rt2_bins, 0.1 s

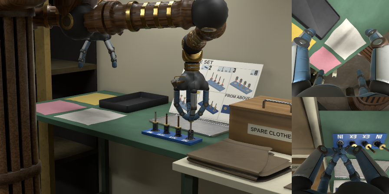R 503 -410 944, 0 0 -100, 71 70 -1, 7, tips 0 -14 176, 15 0 176, 0 13 176, -15 0 177. L 587 199 1094, 0 0 -100, 0 -100 0, 195, tips 0 110 179, 110 0 179, 0 -110 179, -110 0 179. Base. Camera -951 -1441 1377, 74 64 -20, 66 -75 0

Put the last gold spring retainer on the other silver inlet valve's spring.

0 128 128 125 128 128 128 250 128 128 128 128 128 128 128 128 128 128 128 128 128 128 128 128 128 128 0 128 128 128 128 128 128 128 128 128 128 128 128 128 128 128
